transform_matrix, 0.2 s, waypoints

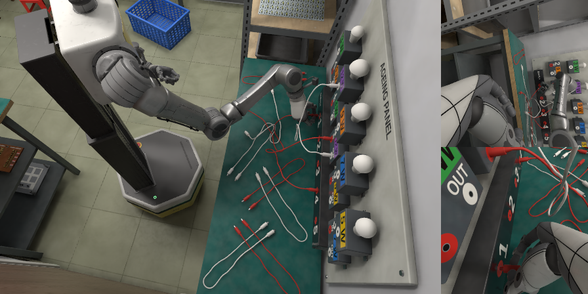R 730 -357 894, 74 -9 -66, -53 -69 -50, 0, tips 18 39 122, 22 62 124, 7 48 69, -11 46 61. L 238 85 878, 10 -96 27, -90 3 44, 11, tips 16 -31 123, 18 -70 124, 7 -47 80, -11 -44 71. Base. Camera 140 -790 1868, 16 42 -90, 92 -39 -2
right matrix: 0.408 -0.530 0.743 0.730 -0.722 -0.685 -0.093 -0.357 0.559 -0.499 -0.663 0.894; gripper: 0.000; thumb: 0.018 0.039 0.122; index: 0.022 0.062 0.124; middle: 0.007 0.048 0.069; ring: -0.011 0.046 0.061
left matrix: 0.425 -0.900 0.100 0.238 0.288 0.029 -0.957 0.085 0.858 0.435 0.271 0.878; gripper: 0.011; thumb: 0.016 -0.031 0.123; index: 0.018 -0.070 0.124; middle: 0.007 -0.047 0.080; ring: -0.011 -0.044 0.071
base: 0.000 0.000 0.000

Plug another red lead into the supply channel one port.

right matrix: 0.408 -0.530 0.744 0.732 -0.722 -0.686 -0.092 -0.358 0.559 -0.499 -0.662 0.895; thumb: 0.023 0.073 0.103; index: 0.026 0.030 0.100; ring: -0.011 0.046 0.062
left matrix: 0.423 -0.900 0.103 0.238 0.287 0.025 -0.958 0.085 0.860 0.434 0.269 0.878; gripper: 0.012; middle: 0.007 -0.047 0.081; ring: -0.011 -0.044 0.070
